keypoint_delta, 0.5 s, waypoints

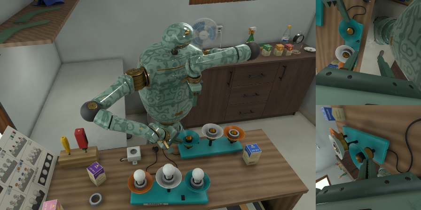R 90 840 773, 66 67 35, -59 74 -32, 3. L 160 672 906, 1 100 1, -15 -1 99, 58. Base. Camera 949, -2 61 79, 100 3 0

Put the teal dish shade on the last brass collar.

R500502501506493503493509495 B500500500
